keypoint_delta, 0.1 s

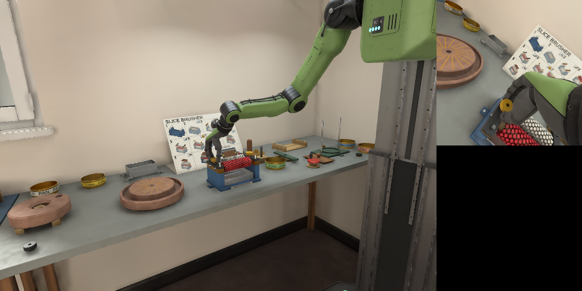R -31 310 1008, 2 100 -4, -61 4 79, 30, tips 16 24 125, 24 70 125, 6 70 125, -10 42 56. Base. Camera 438, -1 25 97, 100 5 0

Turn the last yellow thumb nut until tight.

R510502486500505542463492509t500498500i499499500m500500500r500498507 B500500500
